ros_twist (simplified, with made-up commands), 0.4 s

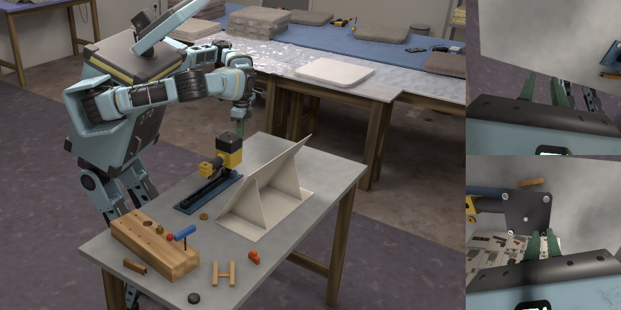R 427 105 200, 1 0 -100, -5 100 0, 15. L 361 339 146, 1 0 -100, -16 -99 0, 29. Base. Camera 998 -1499 1042, -31 82 -48, 93 36 2

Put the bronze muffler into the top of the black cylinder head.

right_twist: {linear: {x: 0.000, y: -0.001, z: 0.000}, angular: {x: -0.02, y: 0.00, z: 2.03}}
right_gripper: {position: 0.015}
left_twist: {linear: {x: 0.000, y: 0.000, z: 0.000}, angular: {x: 0.00, y: 0.00, z: 0.00}}
left_gripper: {position: 0.029}
cmd_vel: {linear: {x: 0.000, y: 0.000}, angular: {z: 0.000}}
